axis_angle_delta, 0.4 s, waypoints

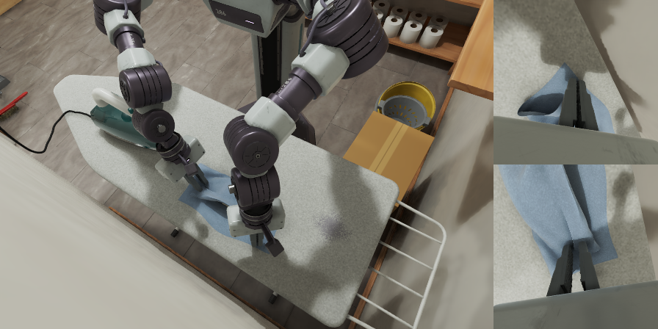R 592 182 882, 7 38 -92, 100 -7 5, 13. L 645 379 891, 23 8 -97, 67 -73 10, 2. Camera 755 497 1567, -35 -32 -88, -53 84 -9

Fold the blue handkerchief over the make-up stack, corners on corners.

right position: 0.1 -0.2 0.1; rotation: -0.46 0.89 0.02 1.3; gripper: 5.3
left position: 0.0 0.0 0.0; gripper: 0.6
